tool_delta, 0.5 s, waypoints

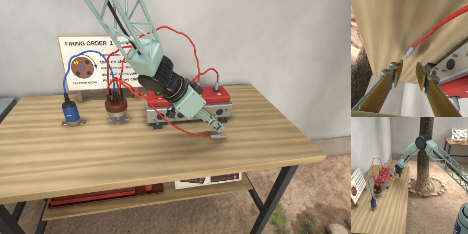R 173 487 654, 65 71 26, -37 0 93, 40. Base. Camera 569, 2 58 82, 100 -3 0

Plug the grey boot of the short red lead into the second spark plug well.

R534501537500500500500 B500500500
